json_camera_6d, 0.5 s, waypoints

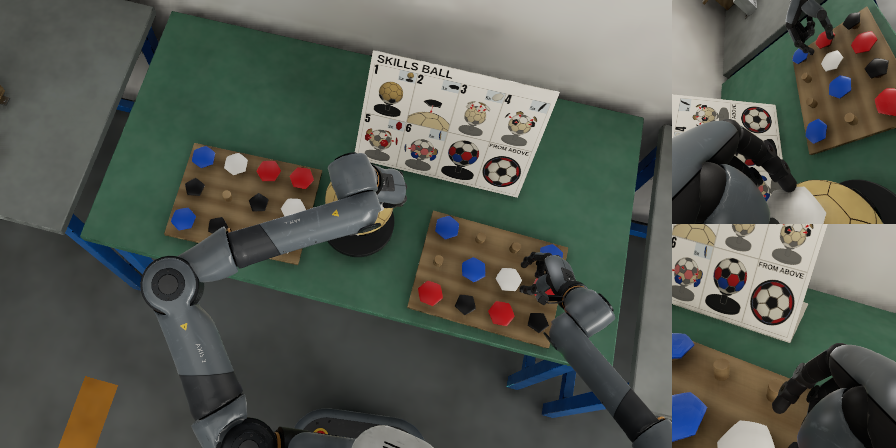R 433 119 1511, -41 23 88, 27 -89 36, 24, tips 17 19 124, 26 74 125, 6 44 75, -13 40 66. L 81 -47 1367, -25 15 96, -96 10 -27, 20, tips 16 -21 123, 26 -71 125, 6 -44 64, -13 -42 57. Base. Camera 2334, 0 -33 -95
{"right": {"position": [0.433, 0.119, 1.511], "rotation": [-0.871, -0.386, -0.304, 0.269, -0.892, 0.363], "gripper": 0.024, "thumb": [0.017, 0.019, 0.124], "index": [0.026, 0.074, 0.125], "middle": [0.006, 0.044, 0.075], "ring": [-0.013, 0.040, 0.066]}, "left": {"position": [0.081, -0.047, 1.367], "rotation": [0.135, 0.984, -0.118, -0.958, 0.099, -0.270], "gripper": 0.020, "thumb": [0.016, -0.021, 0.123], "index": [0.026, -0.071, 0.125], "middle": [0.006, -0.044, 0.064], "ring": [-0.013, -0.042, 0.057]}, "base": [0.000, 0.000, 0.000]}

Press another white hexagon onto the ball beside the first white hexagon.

{"right": {"position": [0.429, 0.124, 1.525], "rotation": [-0.868, -0.399, -0.294, 0.285, -0.887, 0.363], "gripper": 0.024, "thumb": [0.017, 0.018, 0.124], "index": [0.026, 0.074, 0.125], "middle": [0.006, 0.043, 0.075], "ring": [-0.013, 0.040, 0.067]}, "left": {"position": [0.080, -0.043, 1.377], "rotation": [0.108, 0.987, -0.118, -0.960, 0.072, -0.270], "gripper": 0.005, "thumb": [0.017, -0.028, 0.122], "index": [0.026, -0.066, 0.124], "middle": [0.006, -0.044, 0.064], "ring": [-0.014, -0.042, 0.058]}, "base": [0.000, 0.000, 0.000]}
